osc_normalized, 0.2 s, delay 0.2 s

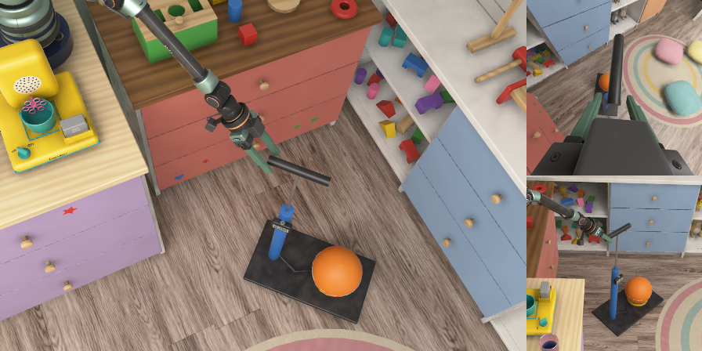R 529 410 693, 50 39 -77, 68 -73 8, 46. Camera 1046 34 1907, -36 25 -90, 44 89 7

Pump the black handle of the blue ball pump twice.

[0.000, 0.000, -0.039, 0.000, 0.000, 0.000, 0.99]
